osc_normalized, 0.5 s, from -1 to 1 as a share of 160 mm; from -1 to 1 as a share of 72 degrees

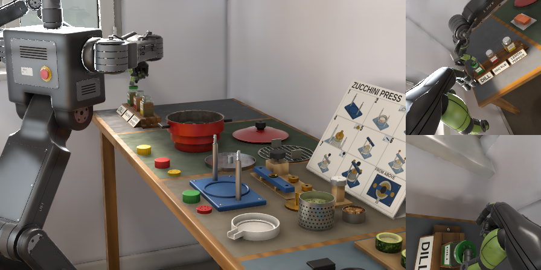R 615 162 110, -1 0 -100, 90 43 0, 33, tips 17 12 108, 16 78 107, 7 44 74, -10 40 66, -21 39 60. L 361 285 274, 0 0 -100, -82 58 0, 69, tips 15 -5 125, 24 -89 126, 6 -89 125, -10 -40 66, -22 -39 60. Base. Camera -1418 -1495 611, 81 53 -27, 54 -84 -1

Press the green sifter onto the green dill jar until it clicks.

[-0.014, -0.002, 0.018, 0.000, 0.000, 0.000, 0.33, -0.005, 0.016, -0.009, 0.000, 0.000, 0.000, 0.000, 0.000, 0.000, 0.000, 0.000, 0.000, 0.000, 0.000, 0.000, -0.006, -0.001, 0.002, 0.000, 0.000, 0.000, -0.43, 0.000, 0.000, 0.000, 0.000, 0.000, 0.000, 0.000, 0.000, 0.000, 0.000, 0.000, 0.000, 0.000, 0.000, 0.000, 0.000, 0.000, 0.000]
